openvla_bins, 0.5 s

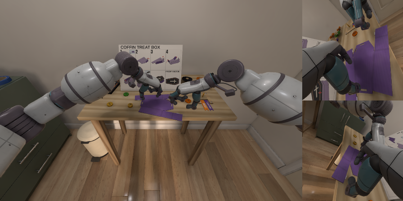R 154 29 563, -14 73 67, -95 -28 10, 27, tips 24 25 133, 25 91 135, 8 54 93. L -3 -25 652, -6 64 76, -95 20 -24, 46, tips 20 -13 152, 22 -103 153, 8 -54 93. Base. Head 0 40. Camera 444, 0 -77 -64

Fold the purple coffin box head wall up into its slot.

127 146 144 128 128 128 59 128 128 128 128 128 128 128 128 128 128 128 128 128 128 128 99 128 128 128 128 128 128 128 128 128 128 128 128 128 128
